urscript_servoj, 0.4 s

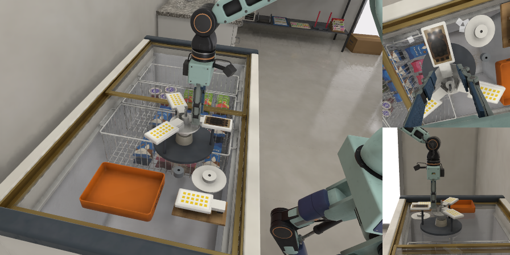R joints 18 31 9 93 -6 57 -6, 545 -99 134, 0 0 -100, 0 100 0, 54. Torso joints 337. Base. Camera 463 568 605, 12 -78 -62, -98 -19 6
servoj([0.3095, 0.5410, 0.1614, 1.6171, -0.0982, 0.9919, -0.1120])
rq_move(155)
set_torso([0.337])
set_base([0.000, 0.000, 0.0000])

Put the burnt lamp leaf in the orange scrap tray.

servoj([0.3076, 0.5532, 0.1586, 1.6294, -0.1010, 0.9653, -0.1095])
set_base([0.000, 0.000, -0.0001])
